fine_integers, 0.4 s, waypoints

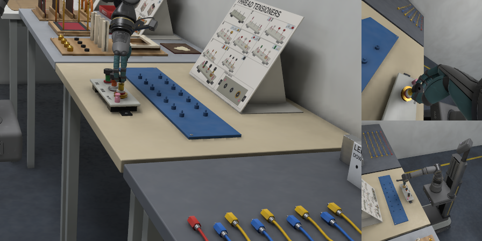R 426 -68 83, 1 0 -100, -42 -91 0, 18, tips 13 23 104, 20 54 105, 5 53 105. Base. Camera 35 -1536 470, 34 89 -31, 94 -33 8
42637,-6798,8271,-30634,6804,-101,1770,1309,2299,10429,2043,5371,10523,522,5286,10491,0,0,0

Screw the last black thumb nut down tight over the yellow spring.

42695,-6696,8239,-25771,17916,-73,335,1255,3808,9966,1882,4664,10279,479,4415,10133,8,-41,-9
